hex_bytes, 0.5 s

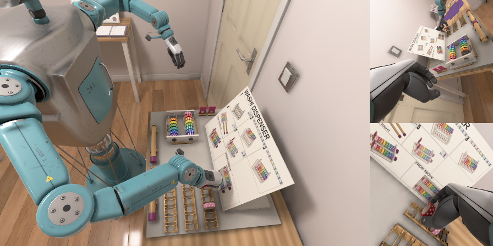R 112 684 248, 0 100 -1, 100 0 9, 21, tips 15 21 124, 16 71 125, 7 43 66. L -19 545 837, 17 99 2, -64 9 76, 16, tips 16 -31 124, 24 -62 125, 6 -62 125. Base. Camera 760, 3 78 63, 100 -4 0

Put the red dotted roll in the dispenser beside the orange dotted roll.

C9E6A86E17F572A7EAEF680080080080080080080080E7DB800800800800800800D47800800800800800800800800800800800800
